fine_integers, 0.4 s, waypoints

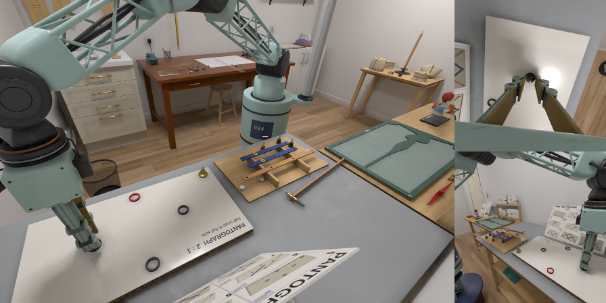R 1020 -306 62, 0 0 -100, -68 -73 0, 29. Base. Camera 1213 64 512, -79 -19 -58, -26 97 3
102038,-30579,6207,-29199,11527,-36,2949,0,0,0

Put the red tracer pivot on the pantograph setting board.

100267,-29396,10384,-29442,10887,-50,2953,-15,4,4
